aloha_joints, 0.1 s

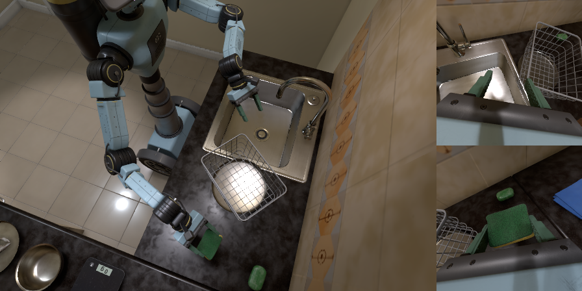R joints 25 47 10 74 -139 59 -3, 556 -640 949, 74 -22 -63, -29 -96 -2, 79. L joints 80 4 -78 83 -134 69 49, 557 -127 1038, 60 -37 -71, -52 -85 0, 70. Torso joints 290. Camera 605 -670 1905, -14 38 -91, 94 34 0
[1.397, 0.066, -1.356, 1.455, -2.344, 1.203, 0.862, 0.63, 0.428, 0.820, 0.181, 1.284, -2.418, 1.022, -0.055, 0.72, 0.290]

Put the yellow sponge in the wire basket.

[1.397, 0.068, -1.356, 1.456, -2.344, 1.202, 0.861, 0.63, 0.445, 0.825, 0.163, 1.318, -2.437, 1.073, -0.017, 0.70, 0.290]
